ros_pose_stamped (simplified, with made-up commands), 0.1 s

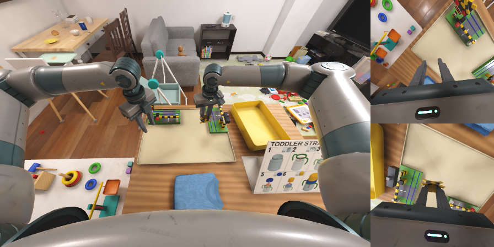R 564 -118 167, 0 0 -100, -22 97 0, 23. L 463 159 240, 0 0 -100, 81 -58 0, 39. Camera 131 -1 696, 60 -1 -80, -2 -100 0
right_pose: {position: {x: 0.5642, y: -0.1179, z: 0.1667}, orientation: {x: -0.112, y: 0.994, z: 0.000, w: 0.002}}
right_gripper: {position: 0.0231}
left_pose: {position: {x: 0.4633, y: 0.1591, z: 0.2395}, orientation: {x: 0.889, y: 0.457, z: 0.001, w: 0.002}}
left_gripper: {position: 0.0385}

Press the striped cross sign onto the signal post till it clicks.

right_pose: {position: {x: 0.5706, y: -0.1541, z: 0.1871}, orientation: {x: -0.330, y: 0.944, z: 0.000, w: 0.001}}
right_gripper: {position: 0.0004}
left_pose: {position: {x: 0.4634, y: 0.1588, z: 0.2395}, orientation: {x: 0.889, y: 0.457, z: 0.001, w: 0.002}}
